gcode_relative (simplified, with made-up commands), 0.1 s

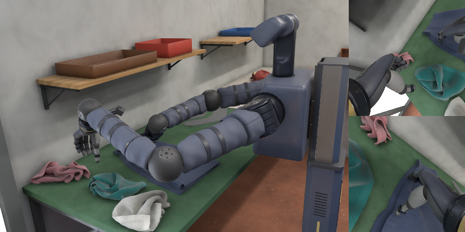R 556 191 35, 1 -1 -100, 96 -29 1, 96, tips 15 -12 123, 21 106 124, 5 106 125, -13 107 122, -27 101 104. L 602 399 158, 0 0 -100, -85 53 0, 57, tips 15 -11 125, 21 -82 125, 4 -83 125, -13 -83 122, -28 -85 109. Base. Camera -194 1172 647, 48 -82 -32, -87 -49 -5

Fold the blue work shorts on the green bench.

T1 G91 G1 X1.8 Y-5.3 Z7.4 A0.1 B0.0 C2.1 S92.0
T1 M100 (thumb) 0.0 4.0 1.0
T1 M100 (index) -1.0 -2.3 0.1
T2 G91 G1 X0.0 Y0.0 Z0.0 A0.0 B0.0 C0.0 S57.0
